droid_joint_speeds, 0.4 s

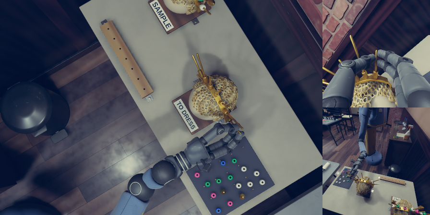R joints -3 22 32 94 28 -20 153, 618 -978 224, 49 -87 0, -55 -31 -78, 1, tips 0 -12 176, 15 11 178, -15 12 178. Torso joints 786. Base. Camera 575 -757 1520, 9 1 -100, -2 -100 -1

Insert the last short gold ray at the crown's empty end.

[-0.01, 0.02, -0.03, -0.01, 0.02, 0.00, 0.02, 1.00, 0.000, -0.003, 0.003, 0.000, 0.000, 0.000, 0.000, 0.000, 0.000, -0.001, 0.000, 0.000, 0.000]
